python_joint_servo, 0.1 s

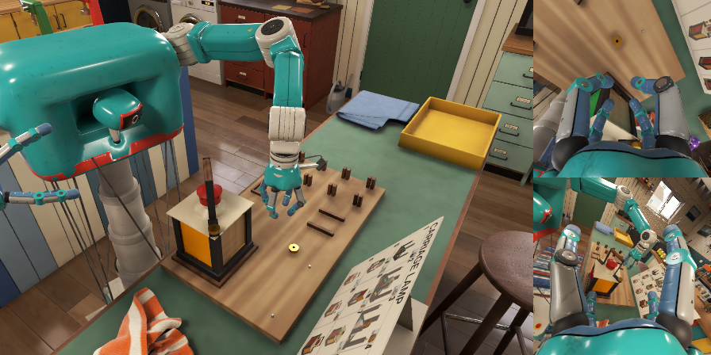R joints 35 45 5 103 128 -80 62, 416 -215 1273, -4 100 -7, 97 2 -26, 126, tips 0 -73 123, 72 0 123, 0 72 123, -72 0 123. L joints 98 41 -99 72 -69 72 64, 556 171 1050, 1 -4 -100, 95 32 0, 37, tips 0 25 123, 25 0 123, 0 -25 123, -25 0 123. Torso joints 530. Camera 1014 -299 1628, -59 54 -60, 67 74 2
right.servo_j([0.612, 0.777, 0.087, 1.802, 2.238, -1.395, 1.089])
right.gripper.move(0.126)
right.move_thumb(0.000, -0.073, 0.123)
right.move_index(0.072, 0.000, 0.123)
right.move_middle(0.000, 0.072, 0.123)
right.move_ring(-0.072, 0.000, 0.123)
left.servo_j([1.703, 0.710, -1.722, 1.248, -1.201, 1.263, 1.114])
left.gripper.move(0.037)
left.move_thumb(0.000, 0.025, 0.123)
left.move_index(0.025, 0.000, 0.123)
left.move_middle(0.000, -0.025, 0.123)
left.move_ring(-0.025, 0.000, 0.123)
torso.move(0.530)

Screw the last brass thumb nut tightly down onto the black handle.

left.servo_j([1.634, 0.728, -1.775, 1.242, -1.229, 1.156, 1.150])
left.move_thumb(0.000, 0.024, 0.123)
left.move_middle(0.000, -0.026, 0.123)
